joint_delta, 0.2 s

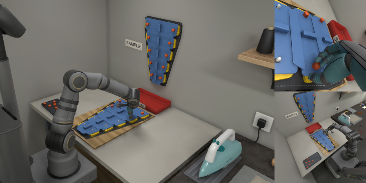R joints -25 20 -40 106 61 51 -93, 509 21 43, 2 1 -100, 71 70 2, 24, tips 13 20 105, 18 58 105, 4 56 103. Torso joints 483. Base. Camera -379 -830 809, 66 60 -44, 69 -73 4

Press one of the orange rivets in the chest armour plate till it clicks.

R503517502500501497497502t500500500i500500500m500504504 T499 B500500500
